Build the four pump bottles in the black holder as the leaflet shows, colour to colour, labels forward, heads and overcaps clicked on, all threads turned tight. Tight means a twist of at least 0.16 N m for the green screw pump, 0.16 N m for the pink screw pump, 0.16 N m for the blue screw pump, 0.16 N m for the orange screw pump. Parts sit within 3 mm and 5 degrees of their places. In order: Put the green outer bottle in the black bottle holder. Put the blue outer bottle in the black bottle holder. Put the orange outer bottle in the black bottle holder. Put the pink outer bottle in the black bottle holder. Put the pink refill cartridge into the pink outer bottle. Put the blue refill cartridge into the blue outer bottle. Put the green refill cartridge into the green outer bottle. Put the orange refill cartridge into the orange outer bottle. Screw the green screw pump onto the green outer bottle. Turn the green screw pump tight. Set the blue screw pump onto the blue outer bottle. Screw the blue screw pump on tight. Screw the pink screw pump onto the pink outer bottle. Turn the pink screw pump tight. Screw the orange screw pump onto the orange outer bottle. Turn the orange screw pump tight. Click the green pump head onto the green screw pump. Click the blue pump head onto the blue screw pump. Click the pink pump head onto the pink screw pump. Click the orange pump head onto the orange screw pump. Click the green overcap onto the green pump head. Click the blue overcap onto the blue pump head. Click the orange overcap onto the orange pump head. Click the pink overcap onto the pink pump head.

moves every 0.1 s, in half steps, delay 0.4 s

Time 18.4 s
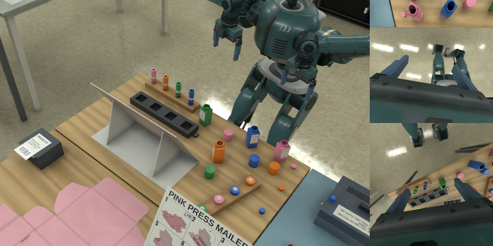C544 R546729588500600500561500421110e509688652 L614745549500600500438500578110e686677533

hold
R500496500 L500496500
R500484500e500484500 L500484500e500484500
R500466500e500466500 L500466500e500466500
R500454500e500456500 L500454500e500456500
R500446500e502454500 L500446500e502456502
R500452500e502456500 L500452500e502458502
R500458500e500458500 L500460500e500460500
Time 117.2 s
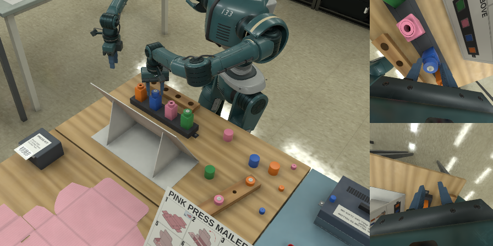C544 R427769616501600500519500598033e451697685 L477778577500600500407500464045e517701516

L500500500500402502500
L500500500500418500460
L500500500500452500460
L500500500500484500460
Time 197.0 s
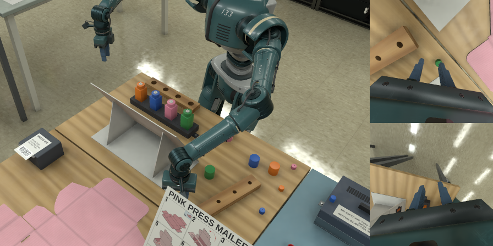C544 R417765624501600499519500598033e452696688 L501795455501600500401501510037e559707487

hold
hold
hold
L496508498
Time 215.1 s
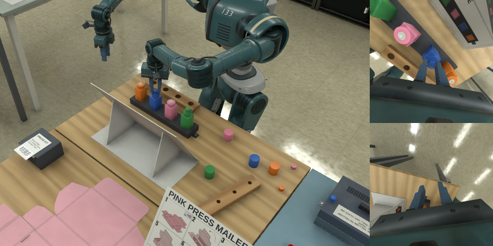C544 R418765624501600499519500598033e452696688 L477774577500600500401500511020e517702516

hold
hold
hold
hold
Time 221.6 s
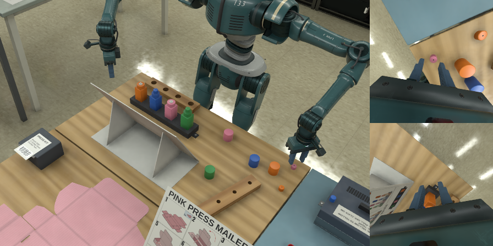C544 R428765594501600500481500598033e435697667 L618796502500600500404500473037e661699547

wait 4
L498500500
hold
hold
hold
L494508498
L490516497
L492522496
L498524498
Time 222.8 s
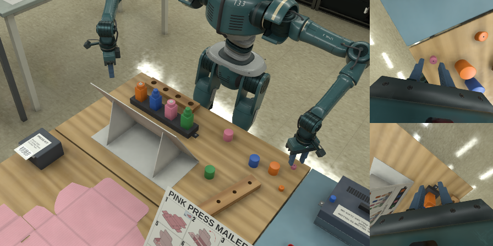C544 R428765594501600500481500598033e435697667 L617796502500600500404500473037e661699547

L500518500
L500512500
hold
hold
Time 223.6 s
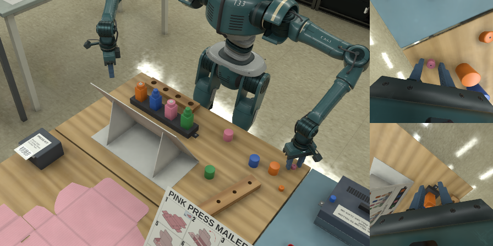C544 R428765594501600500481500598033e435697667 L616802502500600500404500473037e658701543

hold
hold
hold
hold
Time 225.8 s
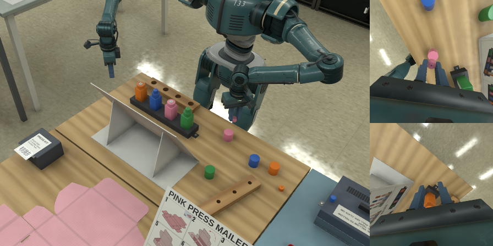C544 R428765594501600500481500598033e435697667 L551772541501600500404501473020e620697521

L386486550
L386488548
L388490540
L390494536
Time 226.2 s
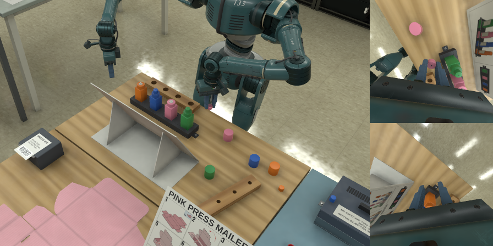C544 R428765594501600500481500598033e435696667 L530769552501600500404501473020e599697519

L409504525
L437510513
L468508502
hold
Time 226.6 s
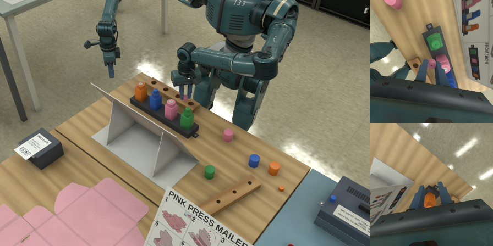C544 R428765594501600500481500598033e435696667 L502767562501600500404501473020e567698527

hold
hold
L500500500
hold
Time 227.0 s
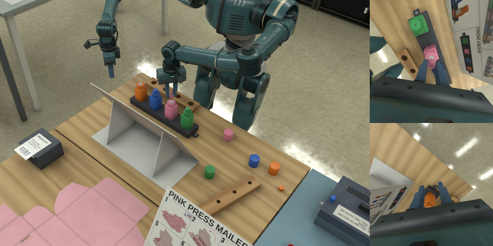C544 R428765594501600500481500598033e435696667 L494768564500600500404500473020e560699531

hold
L500508500
L500514500
L500518500
L500518500
L500516500
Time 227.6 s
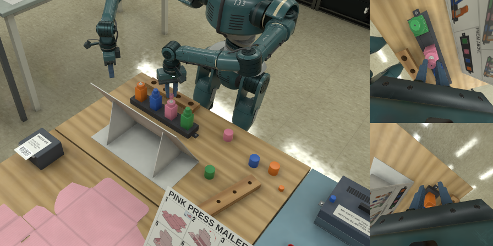C544 R428765594501600500481500598033e435696667 L494768564500600500404500473020e560699531

L500516498
L500520498
L500526500
L500526500
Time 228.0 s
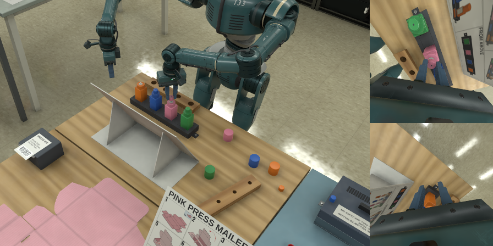C544 R428765594501600500481500598033e435696667 L494772564500600500404500473020e560701531

L500518500
L500502500
L500488500
L500486500
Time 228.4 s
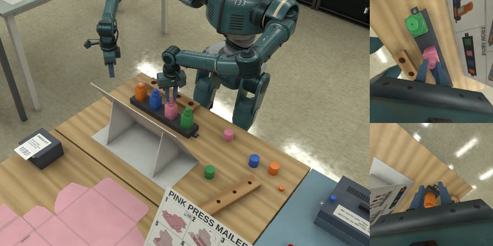C544 R428765594501600500481500598033e435696667 L494774564500600500404500473020e560703532

L500490500
hold
hold
hold
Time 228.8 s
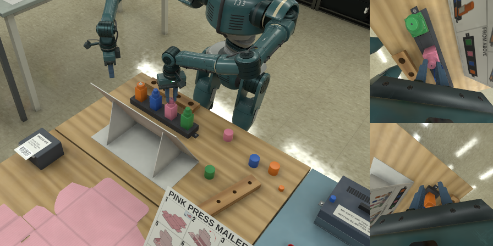C544 R427765594501600500481500598033e435696667 L494773564500600500404500473020e560702531

hold
hold
L500506500
L500512500500500500513
L500510500
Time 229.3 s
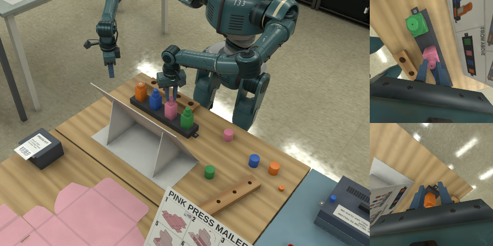C544 R428765594501600500481500598033e435696667 L494772564500600500404500473020e560702531

hold
hold
L500496500500500500504
L504478498
L511460489498500500500
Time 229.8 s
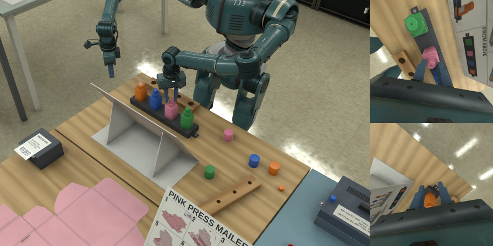C544 R428765594501600500481500598033e435696667 L494774564500600500404500473033e560703531

L540462466496502498500
L571474440496504498500e572470460
L590490425496504498500
L596500419494506498500
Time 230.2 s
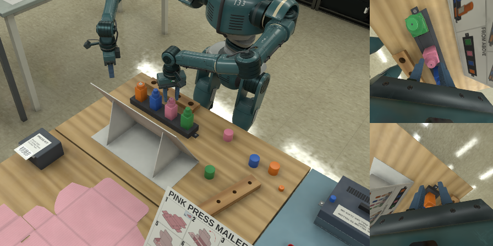C544 R427765594501600500481500598033e435696667 L494771563500600500404500473037e561700530

L598508419492506496500
L596510419492506496500
L596514419492506496500
L598516419490508497500
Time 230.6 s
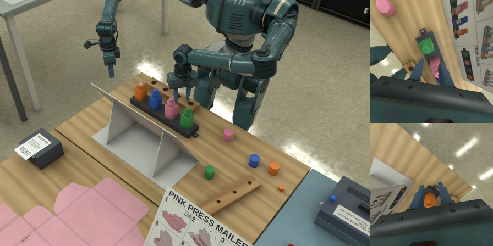C544 R428765594501600500481500598033e435696667 L510767550500600496403500475037e580696522

L596518419490508497500
L596518419490506497500
L598520419490506499500
L598522419490508499500
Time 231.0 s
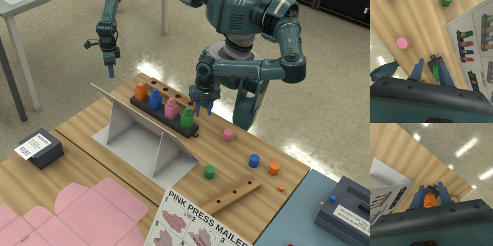C544 R427765594501600500481500598033e435696667 L529768535502600491402500480037e598695519

Re502500500 L596524419490508497500e585500528
L594526421490508497500
L592526421490506499500
L594530421490506499500
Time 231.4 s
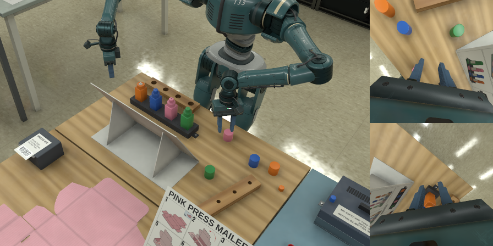C544 R427765594501600500481500598033e435696667 L552773515502598482401499486037e626697523

L596532421492506498500
L594536423492506498500
L590542425492506500500
L583548432492506500500
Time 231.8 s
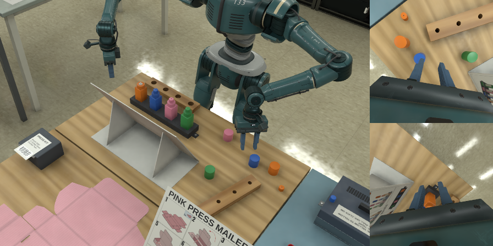C544 R427765594501600500481500598033e435696667 L573779498502597475400500492037e641698530

L561548447492504500500
L536544466494502500500
L515526485496502500500
L504508496
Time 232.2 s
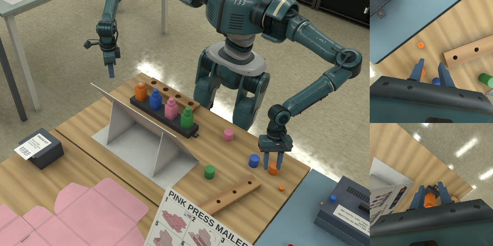C544 R428765594501600500481500598033e435696667 L591786483501595470400500496037e647699534

hold
hold
hold
hold
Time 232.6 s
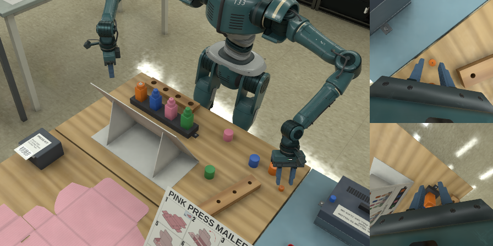C544 R427765594501600500481500598033e435696667 L600795475500594466400500499037e648701534

hold
L494508500
L490518499
L494524498
L496526500
L500520500
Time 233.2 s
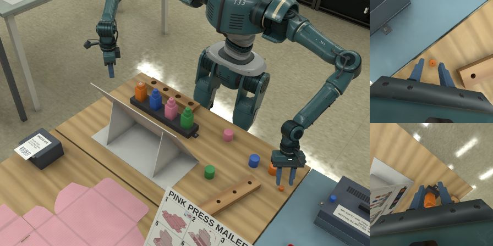C544 R428765594501600500481500598033e435696667 L600796475500594465400500499037e647701534

L500512500
hold
hold
L500500500500500500464
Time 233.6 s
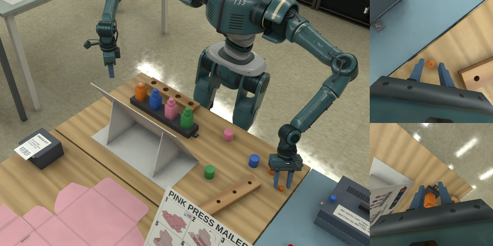C544 R428765594501600500481500598033e435696667 L599800475500594466400500499037e645703532

hold
hold
hold
hold
hold
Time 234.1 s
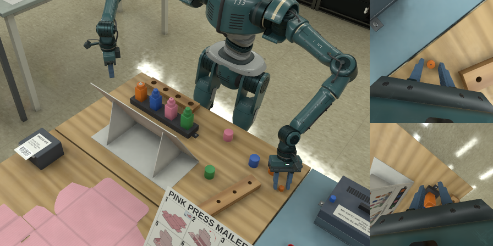C544 R428765594501600500481500598033e435696667 L599801475500594466400500499032e644703532

hold
hold
L492474506500502500500
L481448515500506500500
L454436534500512500500
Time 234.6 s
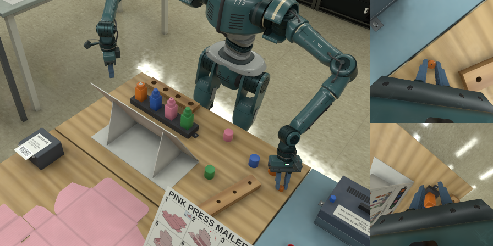C544 R428765594501600500481500598033e435696667 L599801475500594466400500499020e644703532

L427440556500514498500e504484500
L409448567500516498500e487486489
L405456567502520500500e473490481
L403462569502522500500
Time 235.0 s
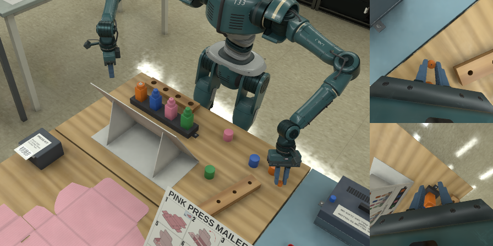C544 R428765594501600500481500598033e435696667 L596794477499594465400500502020e646702533

L401468569500524500500
L399472569500524500500
L399472571500526500500
L398474573500528500500e426488468
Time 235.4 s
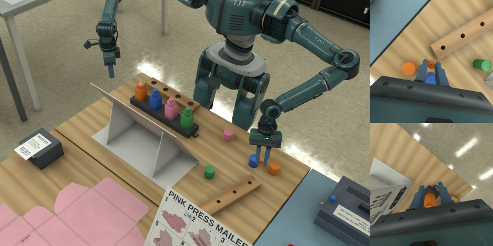C544 R428765594501600500481500598033e435696667 L574782493494594466402500518019e642698530

L398476573500528500500e416488470
L398476573502528500500e413490474
L400478573502530500500
L402480575500530500500e405490487
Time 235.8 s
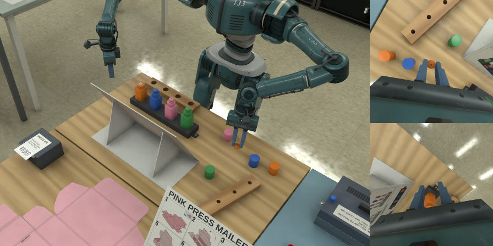C544 R428765594501600500481500598033e435696667 L552776509488594468407500537019e629697524

L400482577500530502500e402486493
L400480577500530502500
L402482577500530500500
L404484579500530500500
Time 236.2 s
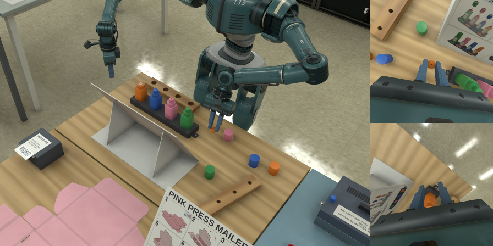C544 R428765594501600500481500598033e435696667 L533771523482594471416501554019e614696520

L404486581502528500500
L404486583502528500500
L406486583500528502500
L406488585500526502500
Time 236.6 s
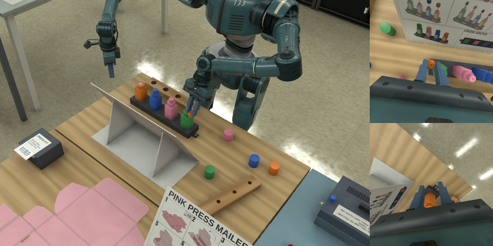C544 R428765594501600500481500598033e435696667 L511768540476594475430501571019e591693520

L408490587500526500500
L410494591500524500500
L414496590500522502500
L418502590500520502500
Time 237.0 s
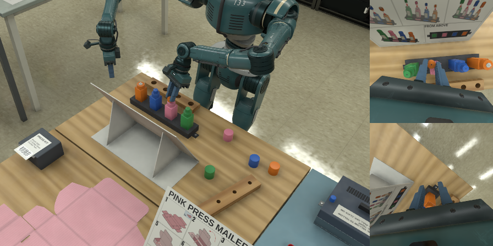C544 R428765594501600500481500598033e435696667 L488764560471594482448500586019e564694529

L424508590500518500500
L441518571500516500500
L462524550500514502500
L483518523
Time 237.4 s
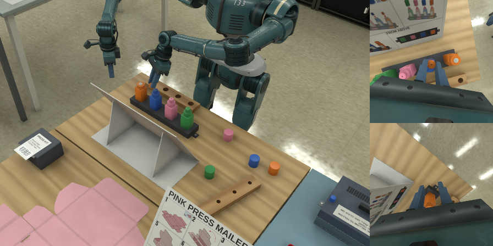C544 R428765594501600500481500598033e435696667 L469764580468594487464500593019e545696543

hold
hold
hold
hold
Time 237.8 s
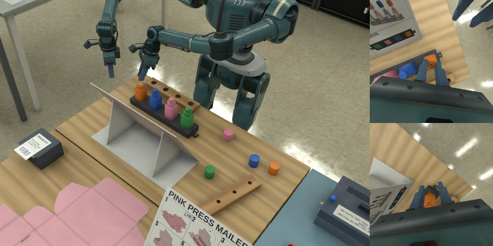C544 R427765594501600500481500598033e435696667 L460767591467594490473500596019e537699553

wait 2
L500506500
L500514500
L502516500
L500516500
L500514500
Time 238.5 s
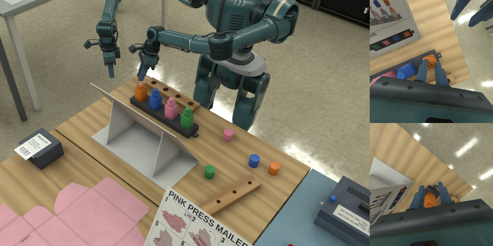C544 R428765594501600500481500598033e435696667 L459768591467594490472500596019e537700554

L500514500
L500520500
L498524498
L498524498
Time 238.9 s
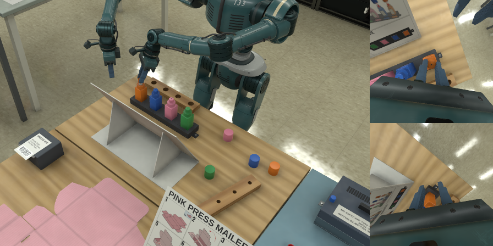C544 R428765594501600500481500598033e435696667 L460771591467594490472500596020e537702554

hold
L500504498
L500492500
L500488500
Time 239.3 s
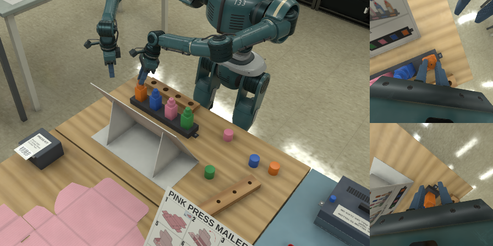C544 R428765594501600500481500598033e435696667 L460773591466594490472500596019e537703554

hold
hold
hold
hold
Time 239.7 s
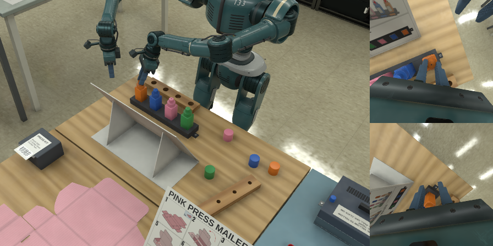C544 R427765594501600500481500598033e435696667 L460773591467594490472500596019e537702554

hold
hold
hold
L500506500
L500510500500500500513
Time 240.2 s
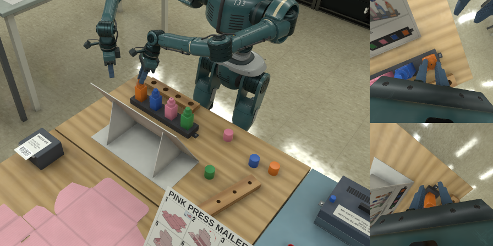C544 R428765594501600500481500598033e435696667 L460772591467594490472500596019e537702554

L500508500
hold
hold
L500496500500500500525
L502476498
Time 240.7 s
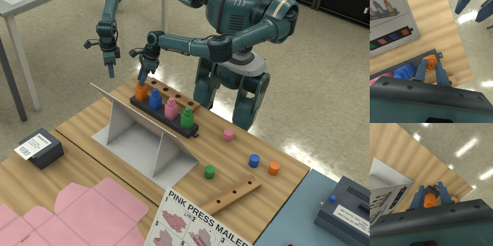C544 R428765594501600500481500598033e435696667 L460773591467594490472500596032e537702554

L508456492500498500500
L532456462502492496500
L557468431502488494500
L574486410502484494500
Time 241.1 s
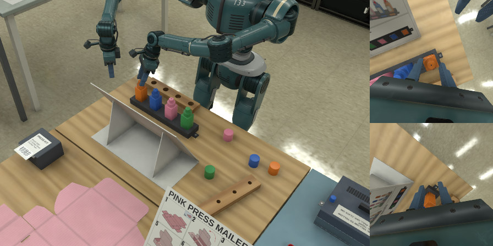C544 R428765594501600500481500598033e435696667 L460772591467594490472500596046e537702554

L581498404504482492500
L585506402504480492500
L587512402503478490500
L587516402505476490500
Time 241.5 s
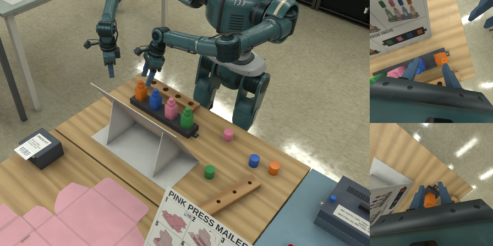C544 R427765594501600500481500598033e435696667 L468764581470595489466500594057e543696546

L583518402505476490500
L583520402505476490500
L583522402507474490500
L581524402507474490500
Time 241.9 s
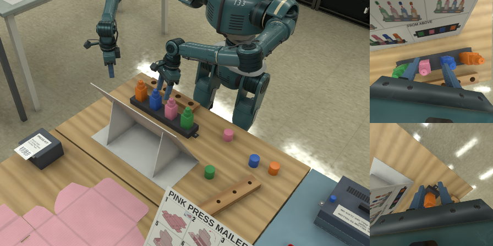C544 R428765594501600500481500598033e435696667 L489766557479597488450500587057e565695528

L577524400507474490500
L573524398508476492500
L569528398508476494500
L565532399508476494500e548512496
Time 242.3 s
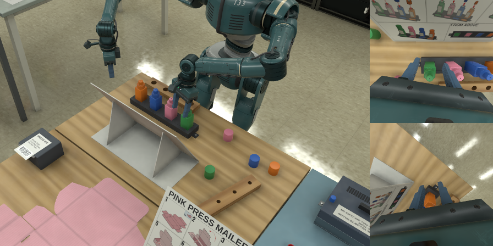C544 R428765594501600500481500598033e435696667 L505770538487599489436500577057e579696522

L561534397508478494500e534512498
L553540395508480494500e520518501
L545546400506482496500e504526502
L530548422504486496500e488528503
